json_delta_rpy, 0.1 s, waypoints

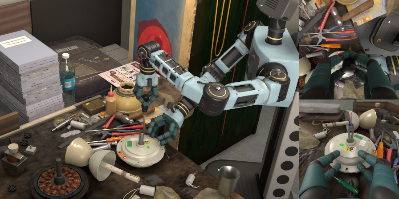R 492 276 73, 61 61 -49, 71 -71 0, 40, tips 19 -28 131, 19 28 131, -19 28 131, -19 -29 131. L 548 197 183, 0 1 -100, -95 -31 -1, 0, tips 19 4 129, 19 -6 129, -19 -4 129, -19 5 129. Camera 524 1727 1172, 0 -84 -54, -100 -5 7

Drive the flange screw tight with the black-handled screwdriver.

{"right": {"position": {"x": 0.5, "y": 0.2, "z": -5.5}, "rotation": {"roll": -0.2, "pitch": 0.7, "yaw": 0.0}, "thumb": {"thumb_x": 0.0, "thumb_y": -0.2, "thumb_z": 0.2}, "index": {"index_x": 0.0, "index_y": 1.0, "index_z": 0.1}, "middle": {"middle_x": 0.0, "middle_y": 1.0, "middle_z": 0.3}, "ring": {"ring_x": 0.0, "ring_y": -3.3, "ring_z": 0.4}}, "left": {"position": {"x": 0.5, "y": 0.2, "z": -0.2}, "rotation": {"roll": 0.0, "pitch": 0.4, "yaw": 0.1}, "thumb": {"thumb_x": -1.0, "thumb_y": -8.4, "thumb_z": -2.7}, "index": {"index_x": 0.0, "index_y": 13.1, "index_z": -6.4}, "middle": {"middle_x": 0.0, "middle_y": 14.2, "middle_z": -7.4}, "ring": {"ring_x": 0.0, "ring_y": -13.2, "ring_z": -6.4}}}
